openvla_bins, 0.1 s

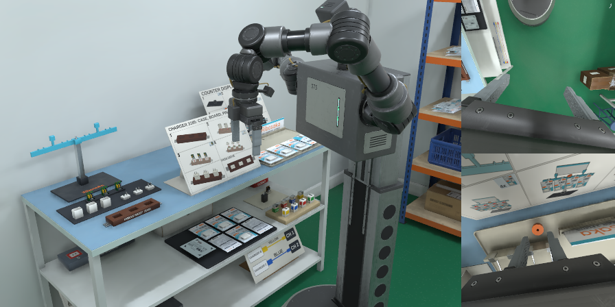R 86 -127 2526, 2 93 38, 72 -27 64, 36. L 41 -26 1317, 2 93 38, 44 33 -84, 110. Base. Camera 1703, -2 -93 -38

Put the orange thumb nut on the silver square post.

128 134 131 128 128 128 84 128 128 128 128 128 128 255 128 128 128
